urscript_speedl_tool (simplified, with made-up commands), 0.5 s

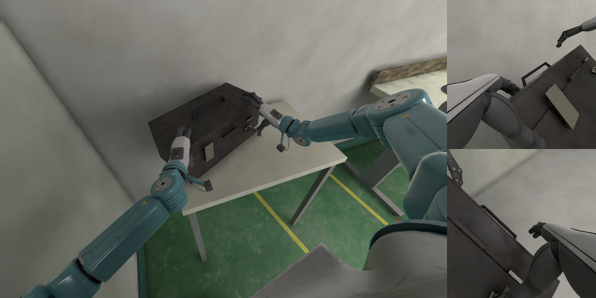R 99 450 607, -63 57 53, -46 -82 34, 96, tips 15 -37 106, 21 130 107, 4 130 108. L -115 457 435, 3 74 67, 12 67 -73, 96, tips 16 4 125, 21 -111 122, 4 -114 123. Camera 609, 0 72 69, 100 0 0

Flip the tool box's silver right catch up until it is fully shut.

right: speedl(in_tool([0.007, 0.087, 0.054, 0.71, 0.14, -0.17]), a=5)
right: rq_move(0)
right: set_thumb([0.000, 0.000, 0.000])
right: set_index([0.000, 0.000, 0.000])
right: set_middle([0.000, 0.000, 0.000])
left: speedl(in_tool([0.000, 0.000, 0.000, 0.00, 0.00, 0.00]), a=5)
left: rq_move(27)
left: set_thumb([0.000, 0.000, 0.000])
left: set_index([0.000, 0.017, 0.005])
left: set_middle([0.000, 0.000, 0.000])
